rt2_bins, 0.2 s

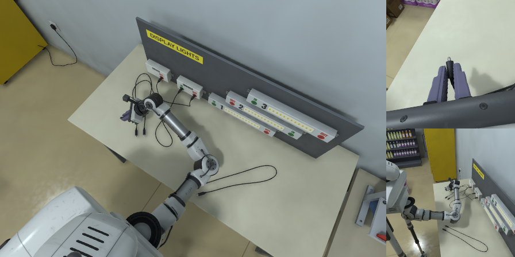R 537 464 74, -46 58 -67, 78 62 0, 11. Base. Camera 349 -134 1116, 31 26 -91, 63 -77 -1

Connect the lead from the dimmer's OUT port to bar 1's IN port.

0 151 102 129 127 129 77 255 128 128 128
